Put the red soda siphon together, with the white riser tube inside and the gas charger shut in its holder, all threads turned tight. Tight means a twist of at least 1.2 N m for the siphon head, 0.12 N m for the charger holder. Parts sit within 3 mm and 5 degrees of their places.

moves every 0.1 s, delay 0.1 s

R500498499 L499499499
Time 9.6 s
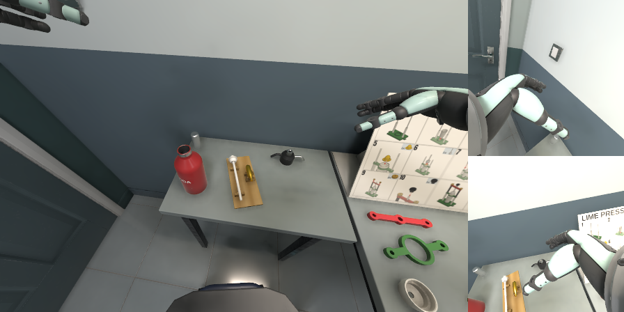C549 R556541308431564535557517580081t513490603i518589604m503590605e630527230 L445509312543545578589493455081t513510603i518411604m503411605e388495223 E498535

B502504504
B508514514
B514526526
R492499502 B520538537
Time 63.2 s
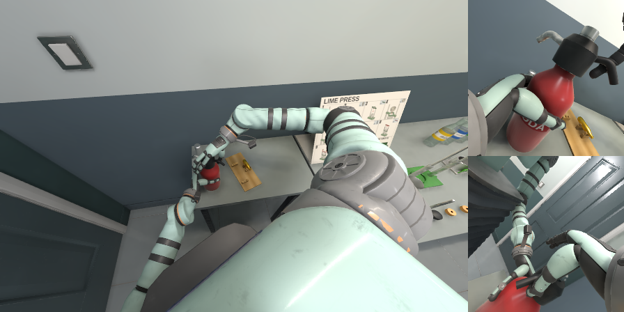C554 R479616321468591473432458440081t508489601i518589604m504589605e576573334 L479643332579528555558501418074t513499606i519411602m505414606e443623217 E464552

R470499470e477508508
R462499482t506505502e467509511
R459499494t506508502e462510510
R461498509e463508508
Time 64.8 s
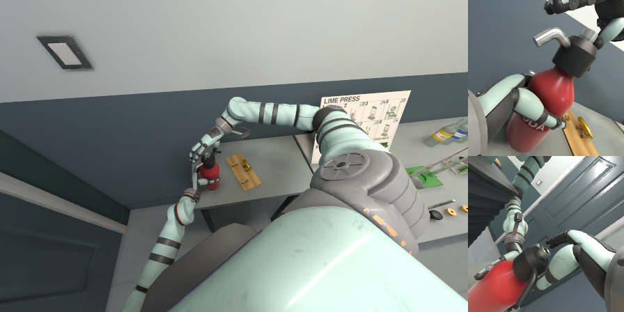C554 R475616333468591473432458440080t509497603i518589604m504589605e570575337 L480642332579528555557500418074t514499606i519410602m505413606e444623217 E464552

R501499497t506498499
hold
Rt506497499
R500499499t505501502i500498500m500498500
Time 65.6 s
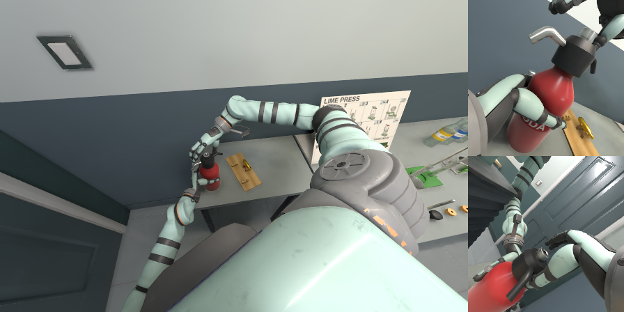C554 R474614333468591472432458440075t513497605i518584605m504584605e569574337 L480643332579527555558500418074t514499606i519410602m505414606e444623217 E464552

R497478499504500495500t499500500i500499500m500498500
R501486495509500489500
R504495493512500486500
R506502492513500486500t500498500
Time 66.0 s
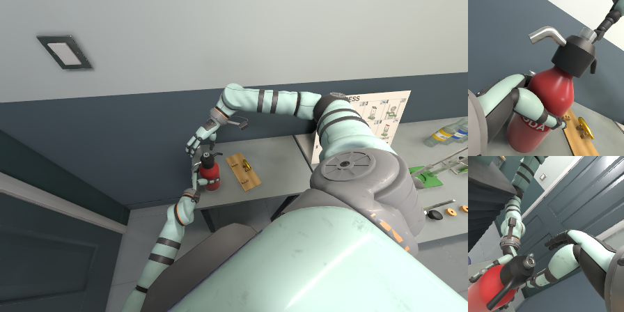C554 R474607333478596481428471437072t512498605i518582605m504583605e568567340 L480643332579527556558500418074t514499606i519410602m505414606e444623217 E464552

R506505493513500486500
R504506493512500486500
R502504496508490491500
R501500498503478497500
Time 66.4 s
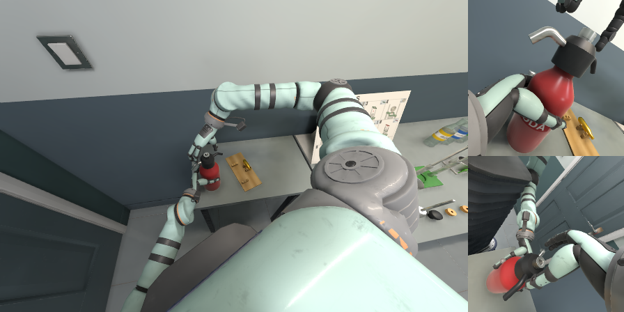C554 R477610331498600499426498433074t512496605i518582605m504583605e565559343 L480643332579527556558500418074t514499606i519410602m505414606e444623217 E464552

R500499499501472499500 Lt498462497i499517504m499518500
R500499499500472500500
R500498499500481500500
R500498499500492500500
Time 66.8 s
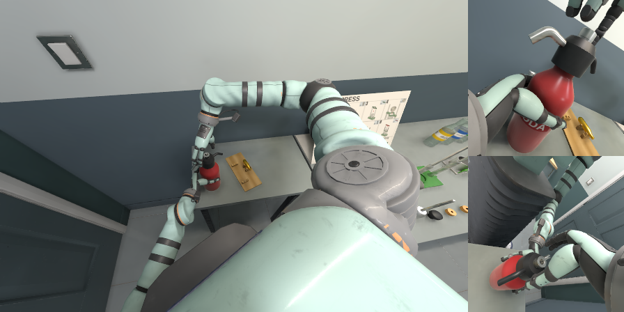C554 R477610331499600500457499410074t512496605i518582605m504583605e557561344 L480643332578527556558500418074t515499606i519410602m505414606e444623217 E464552

R500499499
hold
Ri500498500m500498500
R500507499500497499500t500504500i500495500m500494500
R500517500501492499500i500495500e492507500
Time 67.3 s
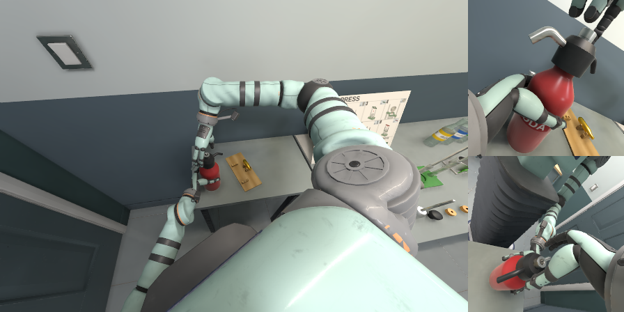C554 R477610331499600500461500408073t512496605i518582605m504582605e555561345 L480643332578527556558500418074t515499606i519410602m505414606e444623217 E464552

R500519500501492500500i500495500m500495500e492508500
R500515499500495500500t500503499i500495500m500495500
R500508499500497500500t500503499i500495500m500495500
Rt500504500i500495500m500495500
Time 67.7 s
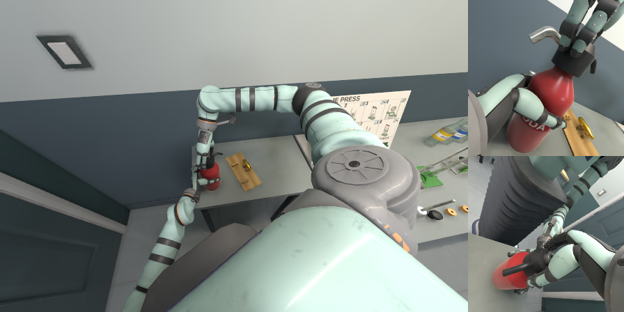C554 R477618331500600500470500405062t512501605i518575605m504576605e552564345 L480642332579527556558500418074t515499606i519410602m505414606e444623217 E464552

Rt500506500i500495500m500495500
Rt500506500i500495500m500495500
Rt500505500i500495500m500495500
Rt500505500i500495500m500495500
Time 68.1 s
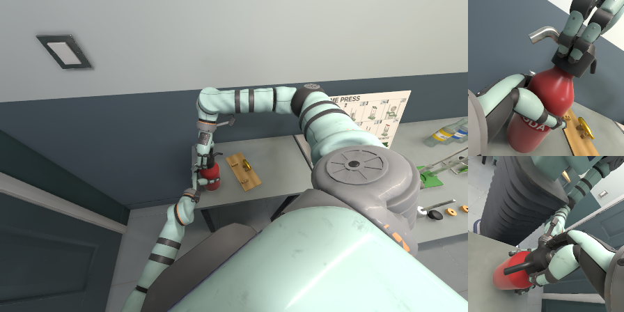C554 R477618331500600500471500404051t513506604i518569605m504570605e552564345 L480642332578527556558500418074t515499606i519410602m505414606e444623217 E464552

R500499499500507500500t500499500i500495500m500495500
R500499499500517500500t501512499i500493499m500497499
R499499499500528500500t503528495i499484497m500493498
R499499500500538500500t506542488i499476494m500488497
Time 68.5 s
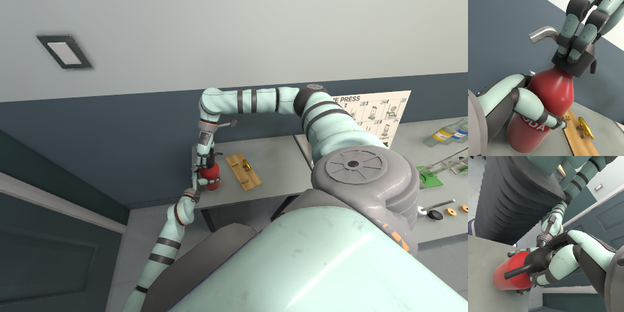C554 R478619331500600500460500408047t511507604i518566605m504566605e555564344 L480642332579527556558500418074t515499606i519410602m505414606e444623217 E464552

R499499499500543500500i499476493
R499499499501544500500t507542486i499473492m500485496
R499499499501543500500
R499499499500543501500
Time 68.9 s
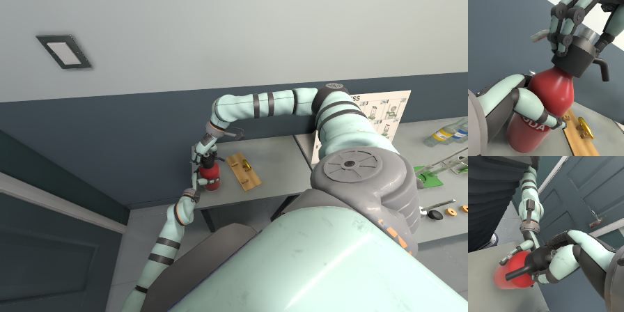C554 R477619331501600501414501449043t510510604i519565605m504566605e566561342 L479642332579527555558500418074t515499606i519410602m505414606e444623217 E464552

R499499499500544500500t508541486
R499499499500543500500
R498499500501543500500t511541486
R499499500501542500500
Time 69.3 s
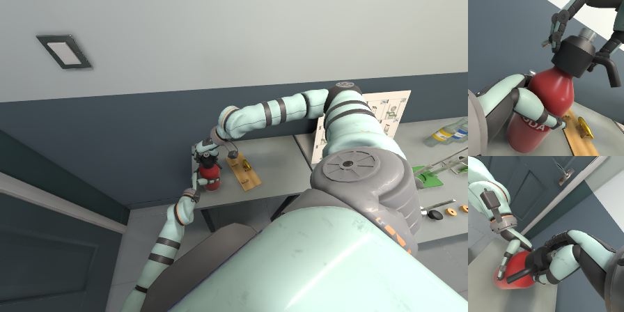C554 R477619331501600500401501511043t508510604i520565605m504566605e571561340 L480642332579527555557500418074t515499606i519410602m505414606e444623217 E464552

R499499501501536500500t514541486m499484496
R499498501501530500500
R500499501501526500500t520542486
R500500501501523499500
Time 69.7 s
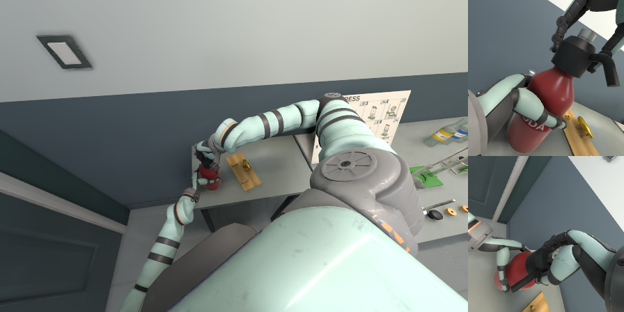C554 R476619331500600500419500559042t502510603i521563605m505567605e566568340 L480642332579527554557500418074t514499606i519410602m505414606e443623218 E464552

R500500501500522499500t523542485m498483495
R499500501500522499500t525543485
R499501500500522499500t528543484m497482495
R498501500500523499500
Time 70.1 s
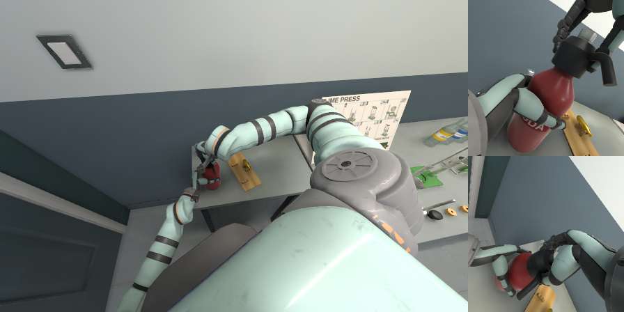C554 R476619331499600500440499580040t498511603i521561605m507567605e560573341 L480642332580528553555500417074t514499606i519410602m506414606e441623218 E464552

R497501500500524499500
R497502500500524499500
R497502500500524499500t532542485i495478492m494481494
R497501501499524499500m494482495
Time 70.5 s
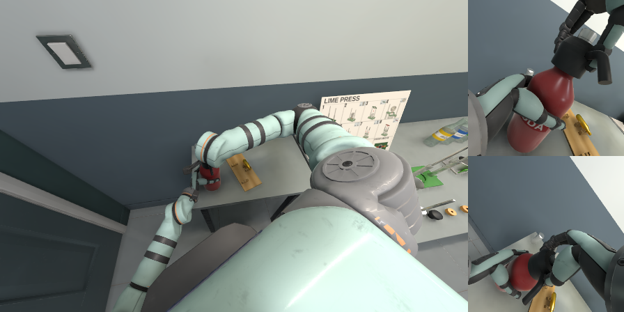C554 R475619331499600501464499593038t492513601i521559605m509566605e551577341 L480642331581528552554499416074t513499606i519410602m506414606e439623219 E464552

R497501501499522499500 Lt501462497i498515503
R498501502499519499500
R499501501498514498500t538541488i498480493m494480494 Lt502462497i498519503m498517498
Rm496481494
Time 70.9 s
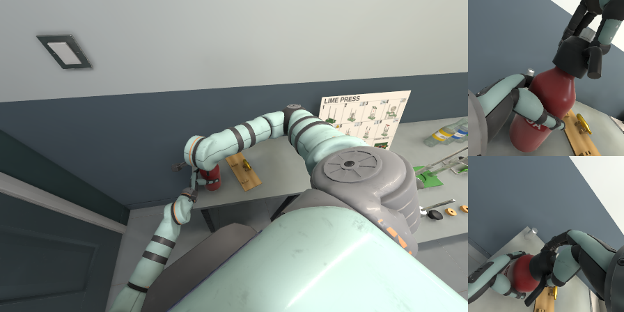C554 R474619331499600502486498599038t490512600i518559605m507566605e545578341 L479642331581528551554499416073t512498606i519412602m506414607e439623219 E464552

Rm496483495
R499502500499506499500
hold
Rt530540490i498482494m497484495
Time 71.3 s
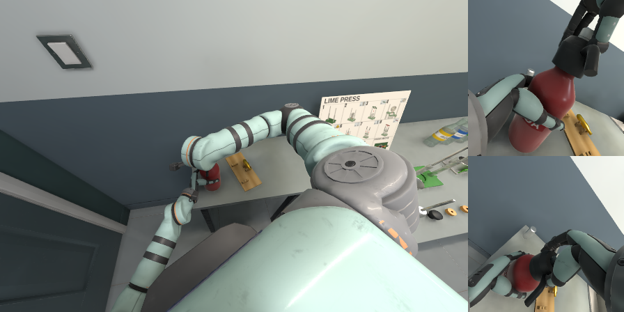C554 R474619331499600502488498599038t489512600i518559605m506566605e543577341 L479642331581528552554499416072t511499606i519413602m506414606e439623218 E464552

R501502500498500499500t515516501i499492498m498494499
R503501500498492499500t500499500i500501500m500500501
R505501500499487498500m500501500
R504501499499484498500t501498500i500501500m500501500
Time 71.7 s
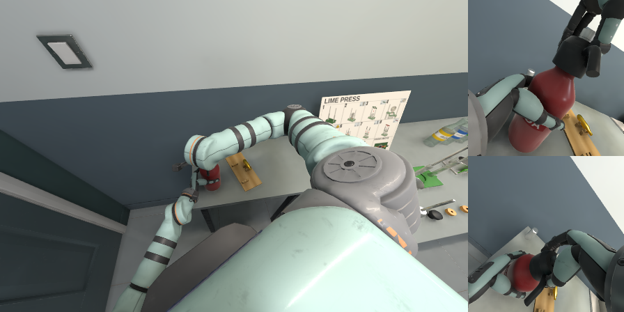C554 R475619331499600501480499598040t489512600i518561605m506567605e547578341 L480643331580528553555500416072t512498606i519413602m506414606e440623218 E464552

R504500500499483499500t500499500i500501500m500502500
R504499501499482499500t501496499i500503500m500504500
R503499500500481499500t511491502i499511500m499510500
R502499500500481499500t515490503i499519500m498515500
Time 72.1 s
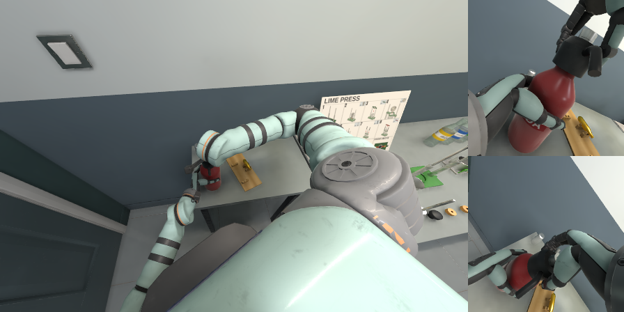C554 R476619332500600501456499590045t489509600i518564605m506570605e555577340 L480643332579527555557501418073t513498606i518412602m506413606e443623217 E464552

R501498500499481500500t516489503i499521499m498516500
R501497499499481500500t513493502i500510500m498510500
R501498499500481500500t509496502i500502500m499503500
R500498499500481500500t506499501m499498500
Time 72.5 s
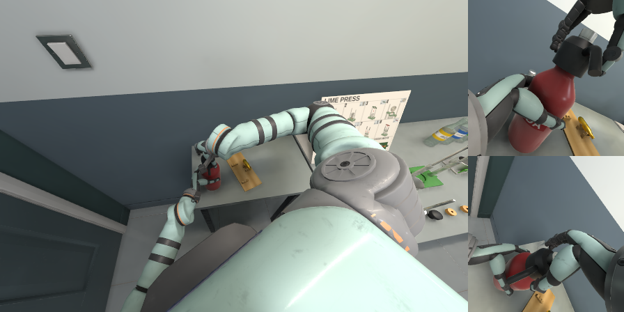C554 R476619332500600500432500573076t507497603i518584605m504587605e563573340 L480643332578527556558501418073t513498606i518412602m506413606e444623217 E464552

R500493498500487500500m500496500
R500487498500495499500i500499500m500496500
R499478498
R499469498
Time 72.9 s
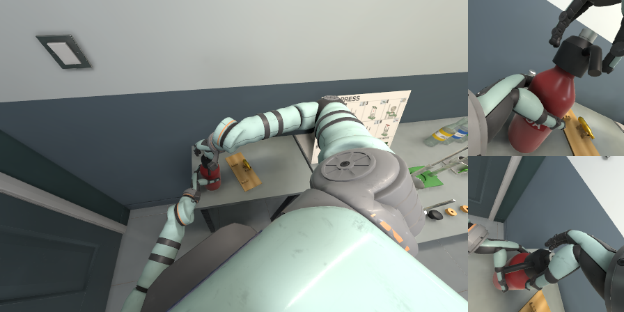C554 R477616331501600501419500559074t512496604i518582605m504584605e566569340 L480643332578527556558501418073t513498606i518412602m506413606e444623217 E464552

R499471499
R500480499
R500489498 Lt500463497m498518499
hold
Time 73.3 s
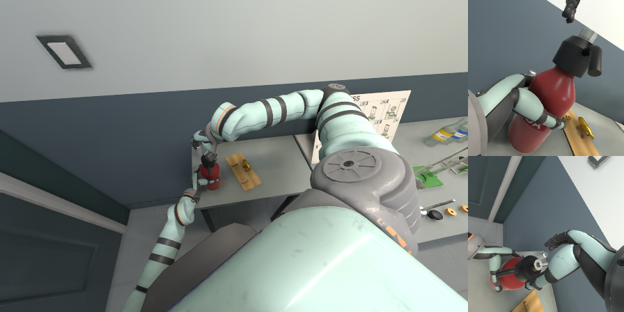C554 R476606331501600501419500559073t512496604i518582605m504582605e566562342 L480643332578527556558501418073t513498606i518412602m506413606e444623217 E464552

R499498499
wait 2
Ri500501500m500497500
Rt500498500i498503500m500484496
Rt500495499i496505499m500463482
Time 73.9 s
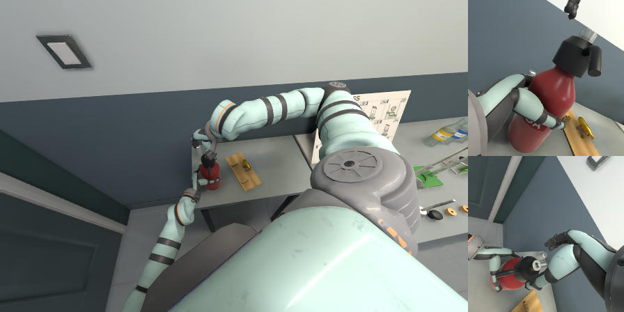C554 R476605331501600500419501559073t512496604i518582605m504582605e565561342 L480643332578527556558501418073t513498606i518412602m505413606e444623217 E464552

Rt501494499i496506499m501461466 Lt499463497
Rt500495499i497504499m502472465
hold
Rt500499500
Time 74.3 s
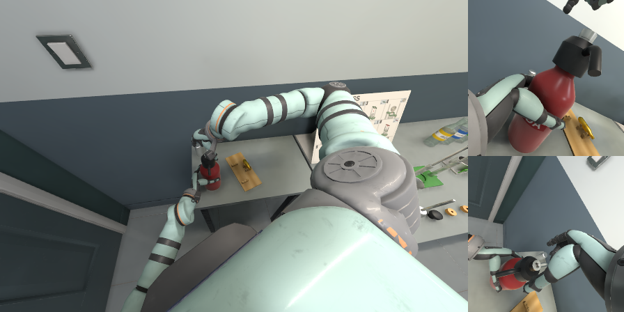C554 R476605331501600500419501559062t513490603i514589604m505540575e565561342 L480643332578527556558501418073t513498606i518412602m505413606e444623217 E464552

Rm500499494
R500498499t500502501i500498501
R503498502499498500500t500507501i500493501
R506497507499496500500t500512501i500489501 Lt498463497m499518500
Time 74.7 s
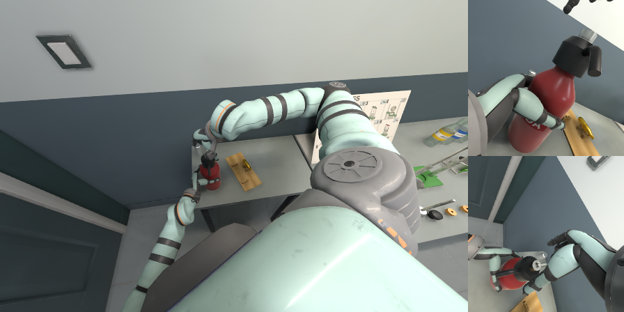C554 R477605331501600500419501559061t513490603i513589604m505537563e565561342 L480643332578527556558501418073t512498606i518412602m505413606e444623217 E464552

R513497514497492500500t500512501i500488501
R520499520495488500500i500494500
R524503525495485501500t500506499i500494500
R525508526495483501500t500504498
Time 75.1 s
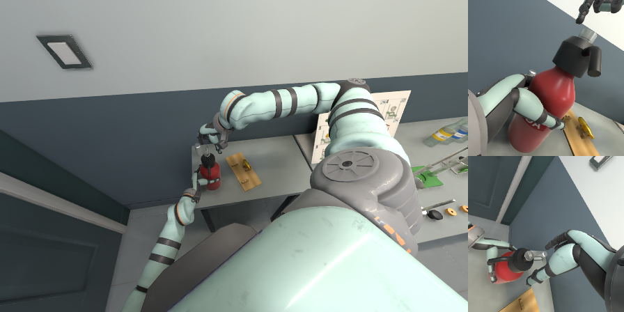C554 R482604337501600496413503549041t513503606i513576605m505537562e575556339 L480643332578527556558501418073t512498606i518412602m505413606e444623217 E464552

R524512526494483501500t500502500i500491500
R523516525494483500500t500499500i500499500
R523519523495483500500t500504500i500495500
R522522521495483501500t500501500i500503500
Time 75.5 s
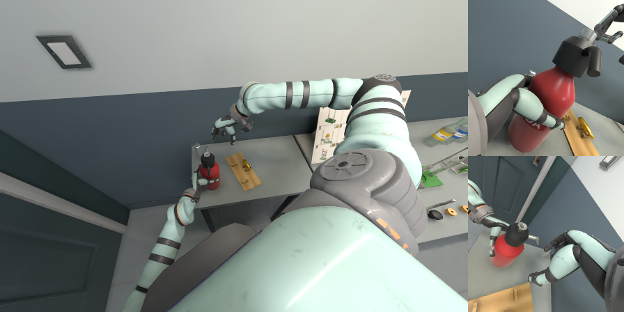C554 R491609347502599488404505528035t513506605i513570605m505537562e584552334 L479643332578527556558500418073t512498606i518412602m505413606e444623217 E464552

R520524519494483501500
R519526517494483500500
R518529514495482500500
R517531513495482501500
